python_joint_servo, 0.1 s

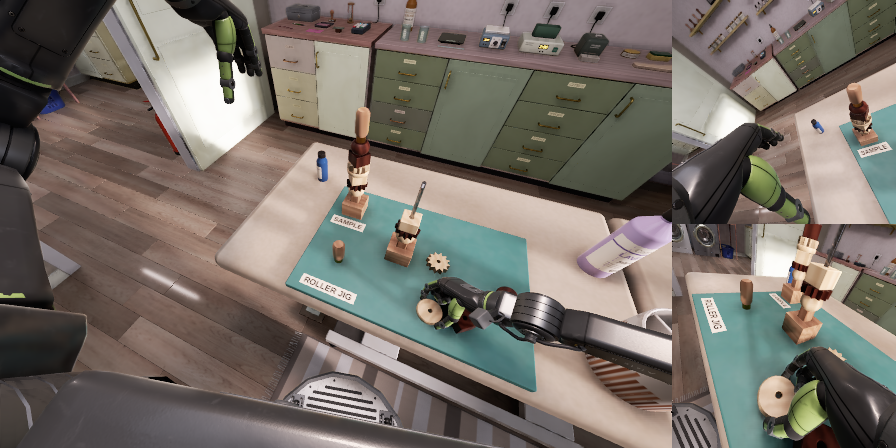R joints 58 71 -101 120 -139 21 -124, 351 -184 33, -15 34 -93, 92 40 0, 39, tips 16 6 124, 16 77 125, 6 44 68, -10 40 60, -21 40 54. L joints 103 47 -65 92 74 -98 41, 533 246 457, 0 0 -100, -100 0 0, 96, tips 15 12 123, 21 -106 124, 4 -106 125, -13 -107 122, -28 -104 102. Torso joints 406. Camera 96 11 631, 63 10 -77, 16 -99 0
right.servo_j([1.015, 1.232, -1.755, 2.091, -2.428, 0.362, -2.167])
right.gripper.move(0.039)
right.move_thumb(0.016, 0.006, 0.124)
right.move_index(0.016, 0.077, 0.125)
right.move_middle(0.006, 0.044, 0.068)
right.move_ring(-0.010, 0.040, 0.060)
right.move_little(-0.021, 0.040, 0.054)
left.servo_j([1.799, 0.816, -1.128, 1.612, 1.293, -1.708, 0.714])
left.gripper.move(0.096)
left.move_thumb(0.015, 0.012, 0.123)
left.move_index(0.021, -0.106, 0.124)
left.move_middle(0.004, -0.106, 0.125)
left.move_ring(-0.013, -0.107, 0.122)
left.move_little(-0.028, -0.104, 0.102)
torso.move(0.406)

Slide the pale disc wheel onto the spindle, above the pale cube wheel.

right.servo_j([1.011, 1.239, -1.747, 2.099, -2.436, 0.370, -2.155])
right.gripper.move(0.024)
right.move_thumb(0.017, 0.032, 0.121)
right.move_index(0.018, 0.059, 0.121)
right.move_middle(0.006, 0.044, 0.065)
right.move_ring(-0.010, 0.041, 0.057)
right.move_little(-0.021, 0.041, 0.052)
